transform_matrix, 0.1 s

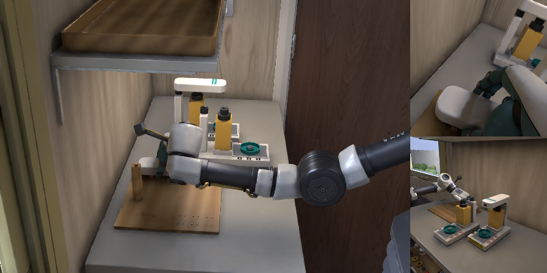R 710 -326 44, 36 -15 -92, 10 -97 20, 47, tips 15 16 124, 24 78 125, 6 77 125, -10 40 63, -21 39 57. Base. Camera 407 745 715, 15 -87 -47, -98 -18 2
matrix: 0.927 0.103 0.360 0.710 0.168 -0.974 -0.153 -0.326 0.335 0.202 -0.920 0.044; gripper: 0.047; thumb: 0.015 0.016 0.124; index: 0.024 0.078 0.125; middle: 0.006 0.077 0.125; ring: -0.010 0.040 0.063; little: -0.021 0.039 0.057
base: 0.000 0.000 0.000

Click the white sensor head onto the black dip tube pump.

matrix: 0.927 0.103 0.360 0.708 0.168 -0.974 -0.154 -0.327 0.335 0.204 -0.920 0.051; gripper: 0.032; thumb: 0.019 0.057 0.110; index: 0.022 0.054 0.120; middle: 0.005 0.055 0.118; ring: -0.010 0.040 0.060; little: -0.020 0.040 0.055
